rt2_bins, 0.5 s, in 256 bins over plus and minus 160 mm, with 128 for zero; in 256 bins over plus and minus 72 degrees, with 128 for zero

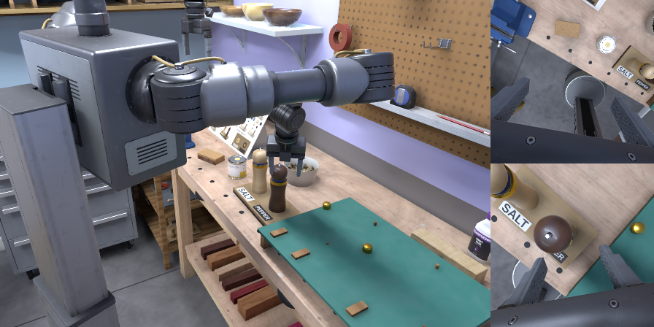R 494 -178 189, 23 15 -96, 56 -83 0, 71. L 554 290 468, 0 0 -100, 0 -100 0, 110. Base. Camera -319 -783 725, 65 61 -45, 69 -72 1

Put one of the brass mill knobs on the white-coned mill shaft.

0 178 71 94 119 141 123 90 128 128 128 128 128 128 0 128 128 128
